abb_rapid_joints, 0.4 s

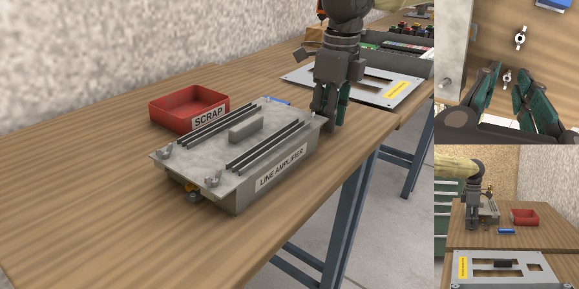R joints 149 67 35 120 -72 -82 54, 590 -396 30, 0 0 -100, -21 -98 0, 30. Torso joints 453. Camera 466 253 352, 44 -73 -52, -86 -51 -1
MoveAbsJ [148.8,66.5,35.4,120.4,-71.5,-81.7,54.1], vmax, fine, tool0;
g_MoveTo 30.0;
Set_torso [453.2];

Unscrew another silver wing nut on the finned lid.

MoveAbsJ [150.5,66.2,36.4,119.9,-70.1,-83.4,53.4], vmax, fine, tool0;
